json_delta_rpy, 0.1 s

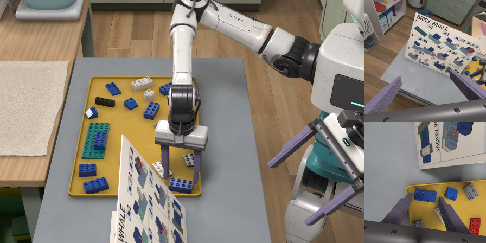R 368 -406 52, 0 0 -100, 29 -96 0, 69. L 541 -53 323, 38 -52 -76, -51 -81 30, 128. Base. Camera 1401 172 1185, -68 -38 -62, -49 87 1

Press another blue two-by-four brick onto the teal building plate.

{"right": {"position": {"x": 0.0, "y": 0.4, "z": -0.7}, "rotation": {"roll": -0.1, "pitch": 0.1, "yaw": 0.1}}}
